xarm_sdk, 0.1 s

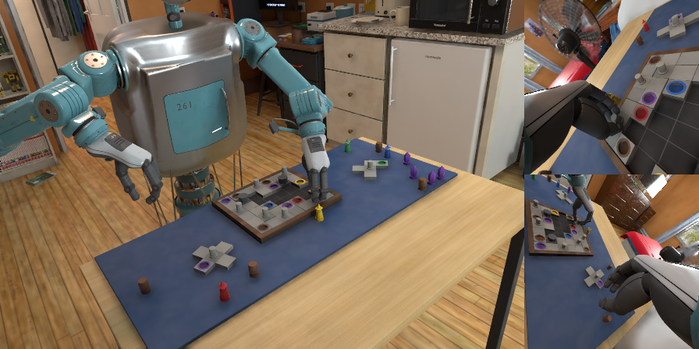R 511 -310 948, -1 0 -100, 79 61 0, 21, tips 15 29 124, 24 64 125, 6 65 125. L 595 65 823, 2 -2 -100, -91 41 -3, 14, tips 15 -32 124, 24 -62 125, 6 -60 125. Base. Camera 1234 -482 1341, -74 47 -48, 58 81 -11
right.set_servo_cartesian([511.3, -310.5, 947.8, -179.9, -0.3, 127.9])
right.set_gripper_position(184)
right.move_thumb(15.0, 28.9, 124.5)
right.move_index(23.8, 64.4, 125.3)
right.move_middle(6.0, 64.9, 124.9)
left.set_servo_cartesian([595.5, 65.5, 822.9, -178.3, -0.6, -114.4])
left.set_gripper_position(122)
left.move_thumb(15.0, -32.1, 124.0)
left.move_index(23.9, -62.0, 125.5)
left.move_middle(6.5, -59.8, 125.2)
base.move(0.0, 0.0, 0.0)

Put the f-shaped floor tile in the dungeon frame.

right.set_servo_cartesian([511.2, -310.2, 947.9, -179.9, -0.3, 127.9])
right.set_gripper_position(187)
right.move_thumb(15.1, 28.6, 124.5)
right.move_middle(6.0, 64.9, 124.8)
left.set_servo_cartesian([595.5, 65.5, 823.0, -178.3, -0.6, -114.4])
left.set_gripper_position(187)
left.move_thumb(15.0, -29.4, 124.0)
left.move_index(23.9, -64.9, 125.4)
left.move_middle(6.5, -65.1, 125.2)
